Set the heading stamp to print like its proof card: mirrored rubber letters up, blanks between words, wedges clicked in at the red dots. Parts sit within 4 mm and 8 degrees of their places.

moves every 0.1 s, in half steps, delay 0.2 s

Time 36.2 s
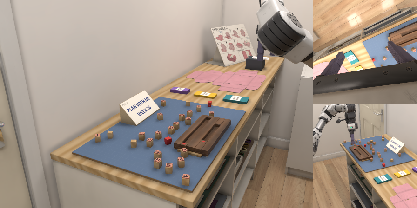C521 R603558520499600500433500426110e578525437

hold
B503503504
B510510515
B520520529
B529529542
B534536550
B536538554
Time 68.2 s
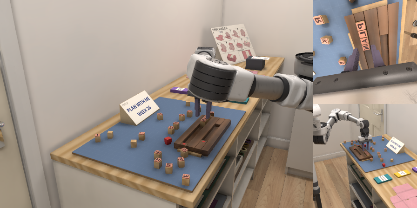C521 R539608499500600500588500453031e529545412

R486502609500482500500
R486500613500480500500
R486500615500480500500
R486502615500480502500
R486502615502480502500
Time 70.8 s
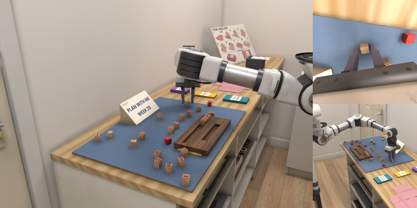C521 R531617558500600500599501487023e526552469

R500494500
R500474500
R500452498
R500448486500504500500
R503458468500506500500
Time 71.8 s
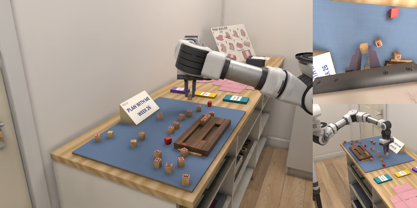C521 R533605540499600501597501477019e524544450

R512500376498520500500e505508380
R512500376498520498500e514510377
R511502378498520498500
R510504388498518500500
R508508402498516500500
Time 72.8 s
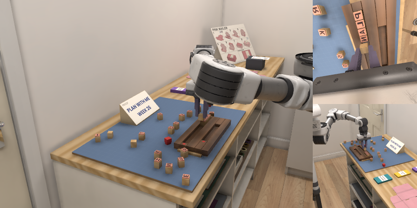C521 R538607492499600500588501452019e532546402

hold
R500512500
R498524500
R500528502
R500522502
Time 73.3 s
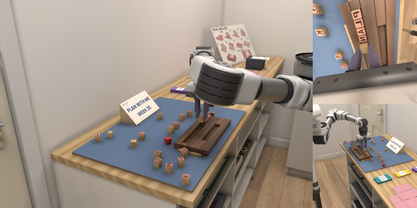C521 R537609492500600500588501452019e532547402

R502516502
R502514500
R500514502
R500512502
R500506500500500502500
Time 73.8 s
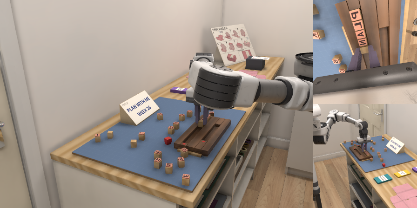C521 R538614492500600500588500452019e531550403

hold
hold
hold
R500500500500500500512
hold
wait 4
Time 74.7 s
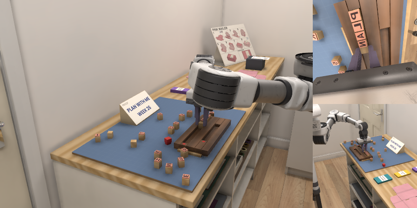C521 R538615492499600500588501452019e531550403

hold
hold
R498490500
R498470500
R503462508500498500500
R513470524500494500500
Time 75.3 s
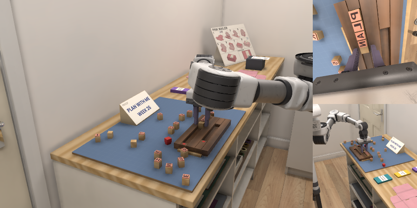C521 R538613492499600500588501452031e531548403

R527484552500484500500
R544494585500474500500
R554502603500468498500
R556508605500468498500
R544514585500474500500
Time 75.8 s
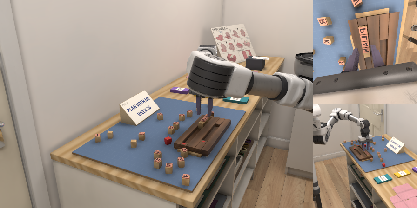C521 R544608506499600500593501464031e526543421

R530516559502482500500
R516514531502490500500
R507508511
hold
hold
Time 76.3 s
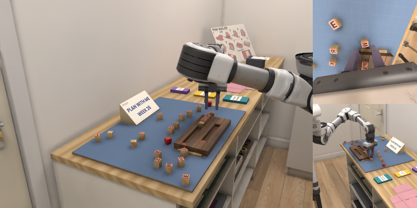C521 R553611522499600500598501481031e524542438

R500500500500500500500
R500508500
R500524500
R500532500
R500528500
R500518500
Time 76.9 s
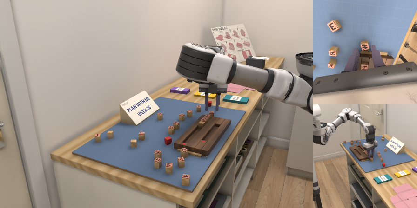C521 R553614522499600500598501481031e524544438

hold
hold
hold
R500500500500500500469
hold
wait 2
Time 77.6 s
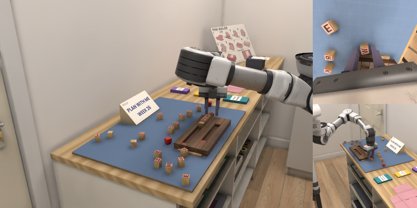C521 R553618522499600500598501481031e524545439

hold
hold
R500486500
R498460500
R495444493
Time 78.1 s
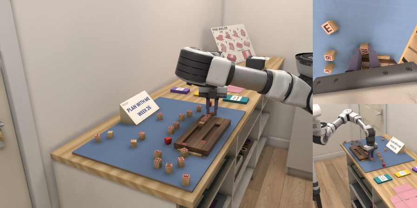C521 R553617522499600500598501481019e524545439

R490450482500504500500
R479462461500512500500
R465474434500518500500
R454484413500524500500
R449492402500526500500e522524388
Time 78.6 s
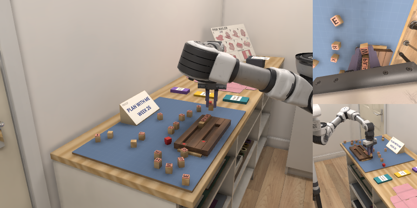C521 R550606517499600501597501476019e526541427

R451500404498526500500
R456508413498524500500
R465512432498518500500
R476512454500512500500
R487508476
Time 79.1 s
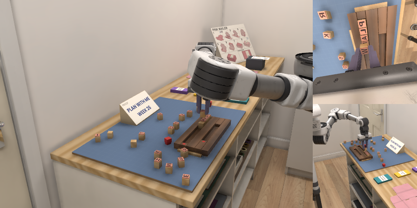C521 R538605493499600500589501455019e533547402

R493504489
hold
R500500500
hold
R500506502500502500500
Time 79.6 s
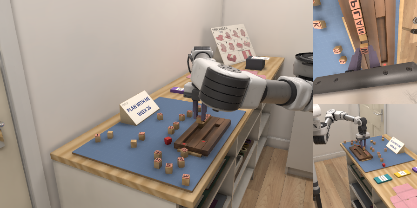C521 R535607488499600500588501452019e534548398

R500520502
R500528500
R500524500
R500518502
R502514502
R502514502
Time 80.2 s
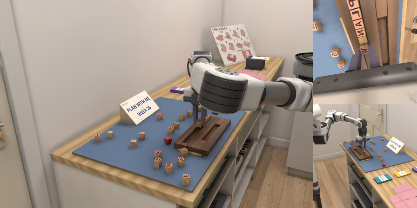C521 R535612488499600500587501451019e533550398

R500516502
R500510502
hold
hold
hold
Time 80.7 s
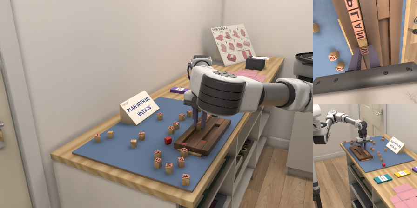C521 R535615489500600500587500451019e533552399

R500500500500500500512
hold
hold
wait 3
R500490500
R500470500
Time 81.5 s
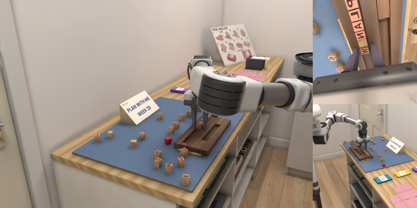C521 R535615489500600500587500451031e533552399

R490460499500502502500
R476468497500506500500
R450482495500514500500
R419494490500522500500
R393500487500530500500
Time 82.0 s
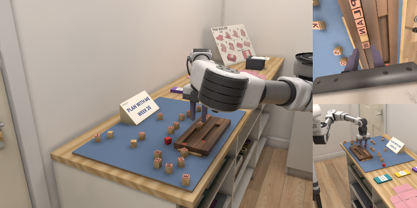C521 R532608488499600500586501449031e534549398

R379502483500534500500
R375502482500536500500
R375502484500536502500
R375502484500536502500
R373502484500536502500
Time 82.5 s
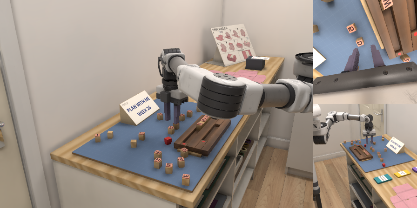C521 R504607484500600501568500427031e532554400

R373502484500536502500
R373500484500536502500
R373500484500538502500
R373500484500538502500
R381506487500534502500
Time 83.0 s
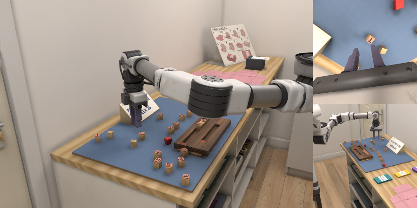C521 R471607479501600501541500409031e526557411

R393510489500530502500
R415514490497524504500
R442516494497516504500
R468514497500510502500
hold
